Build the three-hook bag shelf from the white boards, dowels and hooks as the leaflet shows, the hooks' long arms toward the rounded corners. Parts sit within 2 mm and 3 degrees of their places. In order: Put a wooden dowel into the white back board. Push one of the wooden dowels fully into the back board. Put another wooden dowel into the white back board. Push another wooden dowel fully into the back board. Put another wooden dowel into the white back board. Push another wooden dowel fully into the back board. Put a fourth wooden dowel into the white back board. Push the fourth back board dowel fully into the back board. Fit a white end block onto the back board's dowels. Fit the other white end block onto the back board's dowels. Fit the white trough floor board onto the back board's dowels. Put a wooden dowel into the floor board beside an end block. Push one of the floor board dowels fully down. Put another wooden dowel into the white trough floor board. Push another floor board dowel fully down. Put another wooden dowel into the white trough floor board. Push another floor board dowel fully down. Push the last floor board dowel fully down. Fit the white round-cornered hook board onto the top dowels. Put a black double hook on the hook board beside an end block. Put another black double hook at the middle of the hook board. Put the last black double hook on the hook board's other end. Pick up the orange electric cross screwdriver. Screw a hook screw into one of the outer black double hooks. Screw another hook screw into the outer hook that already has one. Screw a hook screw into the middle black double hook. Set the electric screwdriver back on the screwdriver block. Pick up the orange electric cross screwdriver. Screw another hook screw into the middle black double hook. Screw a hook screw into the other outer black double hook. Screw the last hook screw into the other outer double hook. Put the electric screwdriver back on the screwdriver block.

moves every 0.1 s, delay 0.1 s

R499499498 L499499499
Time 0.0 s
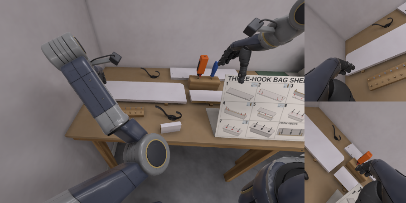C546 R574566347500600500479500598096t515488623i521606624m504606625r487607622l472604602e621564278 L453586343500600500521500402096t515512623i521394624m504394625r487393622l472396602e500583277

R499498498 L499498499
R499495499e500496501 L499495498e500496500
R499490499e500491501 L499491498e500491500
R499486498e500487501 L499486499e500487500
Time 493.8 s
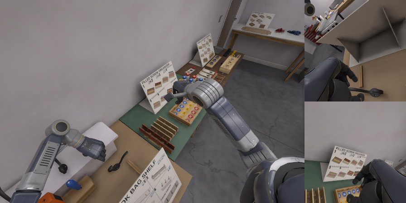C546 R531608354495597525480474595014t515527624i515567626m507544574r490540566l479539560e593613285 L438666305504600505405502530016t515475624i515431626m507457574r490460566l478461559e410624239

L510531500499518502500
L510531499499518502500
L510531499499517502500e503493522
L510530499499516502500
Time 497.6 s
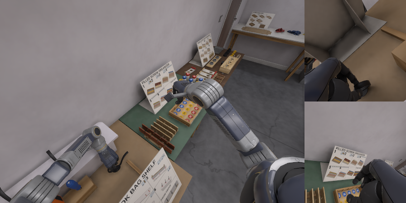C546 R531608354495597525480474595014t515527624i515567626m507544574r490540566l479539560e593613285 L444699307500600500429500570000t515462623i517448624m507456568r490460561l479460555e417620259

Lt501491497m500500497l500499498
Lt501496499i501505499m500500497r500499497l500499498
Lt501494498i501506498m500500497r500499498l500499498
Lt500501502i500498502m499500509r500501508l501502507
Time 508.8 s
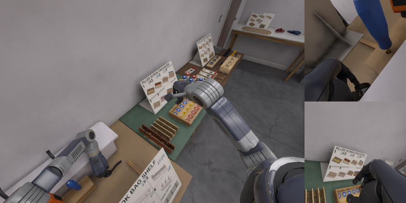C546 R531608354495597525480474595014t515527624i515567626m507544574r490540566l479539560e593613285 L433699299500600500447500585001t515466624i516443625m506456564r490459557l478459552e412620255

L500488499
L500488498r499499499
L500488499
L500489499
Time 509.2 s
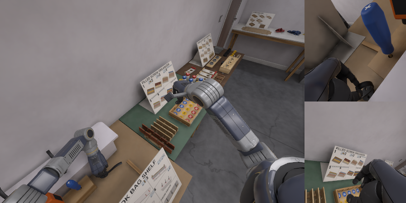C546 R531608354495597525480474595014t515527624i515567626m507544574r490540566l479539560e593613285 L433694299500600500447500585002t515466624i516443625m506455563r490458556l478458551e411620253

L501493499
hold
hold
L500489499500494500500
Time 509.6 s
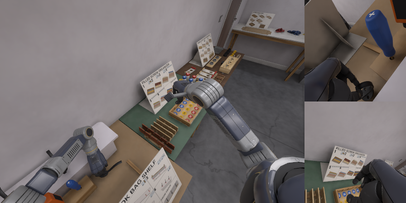C546 R531608354495597525480474595014t515527624i515567626m507544574r490540566l479539560e593613285 L433691299500600500447500585002t515466624i516443625m506455563r490457556l478458551e410620252

L500479499500488500500
L500474498500484500500
L500471498500482500500e493500486
L500469499500481500500
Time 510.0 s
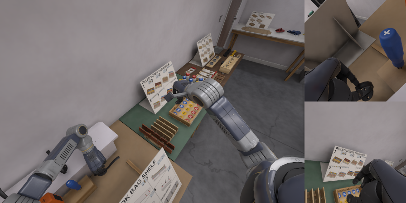C546 R531608354495597525480474595014t515527624i515567626m507544574r490540566l479539560e593613285 L433683299500600500432500573002t515466624i516443625m506455563r490457556l478458551e409620248

L499469499500481500500e492498487
L500470499500481500500e487494487
L500470499500482500500e484491488
L500471499500482499500e489495488
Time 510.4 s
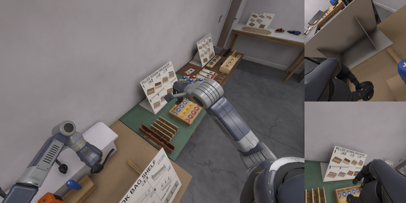C546 R531608354495597525480474595014t515527624i515567626m507544574r490540566l479539560e593613285 L433669299500600500414500551002t515466624i516443625m506455563r490457556l478458551e405620242

L500472501500481499500e490495489
L500475502500481500500e490494490
L500477503500481500500e494496491
L500479505500481500500
